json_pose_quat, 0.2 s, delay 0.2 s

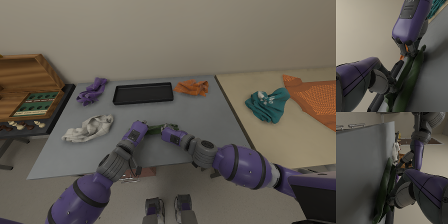R 395 -31 844, 82 1 -58, 9 99 15, 0, tips 13 40 125, 18 50 125, 6 50 127, -10 43 55. L 401 89 850, 62 0 -79, -66 55 -51, 0, tips 13 -41 125, 26 -47 124, 6 -51 126, -10 -43 55. Base. Head -5 55. Camera 143 -6 1341, 57 -5 -82, -9 -100 0
{"right": {"position": [0.395, -0.031, 0.844], "rotation": [0.459, 0.075, 0.884, 0.044], "gripper": 0.000, "thumb": [0.013, 0.040, 0.125], "index": [0.018, 0.050, 0.125], "middle": [0.006, 0.050, 0.127], "ring": [-0.010, 0.043, 0.055]}, "left": {"position": [0.401, 0.089, 0.850], "rotation": [0.287, -0.446, 0.834, -0.153], "gripper": 0.000, "thumb": [0.013, -0.041, 0.125], "index": [0.026, -0.047, 0.124], "middle": [0.006, -0.051, 0.126], "ring": [-0.010, -0.043, 0.055]}, "base": [0.000, 0.000, 0.000], "head": [-0.086, 0.958]}

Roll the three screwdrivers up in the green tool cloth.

{"right": {"position": [0.396, -0.032, 0.844], "rotation": [0.459, 0.076, 0.884, 0.042], "gripper": 0.017, "thumb": [0.015, 0.030, 0.125], "index": [0.024, 0.063, 0.126], "middle": [0.007, 0.065, 0.126], "ring": [-0.010, 0.041, 0.063]}, "left": {"position": [0.401, 0.090, 0.849], "gripper": 0.012, "thumb": [0.015, -0.031, 0.125], "index": [0.024, -0.059, 0.126], "middle": [0.006, -0.062, 0.126], "ring": [-0.010, -0.042, 0.063]}}
